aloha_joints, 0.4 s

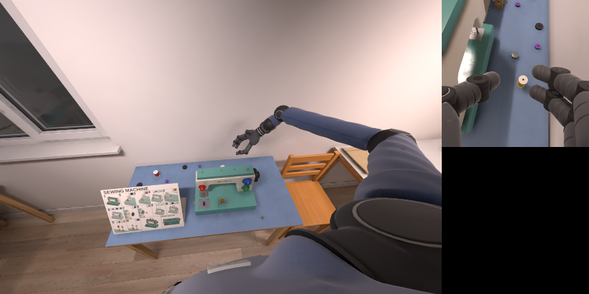R joints 48 66 -60 95 -56 19 123, 745 -377 1030, 17 67 -72, 98 -18 6, 40, tips 0 -32 176, 15 31 178, -15 30 178. Torso joints 928. Base. Head -20 45. Camera 131 -39 1746, 66 -24 -71, -34 -94 0
[0.838, 1.150, -1.045, 1.652, -0.975, 0.327, 2.138, 0.26, 0.000, -0.032, 0.176, 0.015, 0.031, 0.178, -0.015, 0.030, 0.178, 0.928, 0.000, 0.000, 0.000, -0.349, 0.784]

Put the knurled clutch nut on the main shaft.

[1.044, 0.900, -1.204, 1.641, -1.268, -0.106, 2.285, 0.27, 0.000, -0.032, 0.176, 0.015, 0.032, 0.179, -0.015, 0.031, 0.178, 0.927, 0.000, 0.000, 0.000, -0.349, 0.784]
